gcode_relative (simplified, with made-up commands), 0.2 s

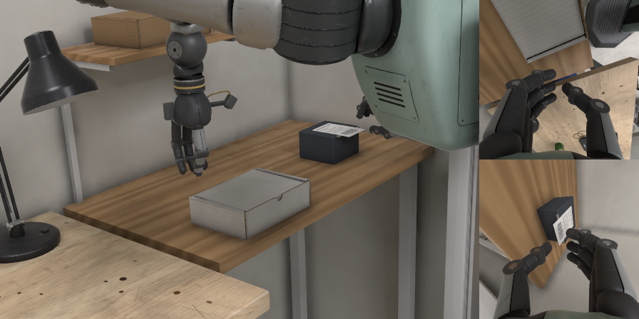R 663 -294 127, 86 11 -50, 50 7 86, 23, tips 0 -21 145, 23 20 146, 0 20 146, -23 20 147. L 535 227 157, -1 1 -100, -100 7 1, 9, tips 0 14 145, 23 -14 146, 0 -13 146, -23 -10 147. Base. Camera -717 738 616, 85 -41 -32, -45 -89 -6

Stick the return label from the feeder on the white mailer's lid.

T1 G91 G1 X27.2 Y-5.1 Z-30.6 A-0.3 B-0.7 C0.0 S23.6
T2 G91 G1 X-0.1 Y-0.4 Z0.1 A0.0 B0.0 C0.0 S0.2
T2 M100 (thumb) 0.0 -2.6 0.0
T2 M100 (index) 0.0 2.2 0.0
T2 M100 (middle) 0.0 3.2 0.0
T2 M100 (ring) 0.0 2.8 0.1
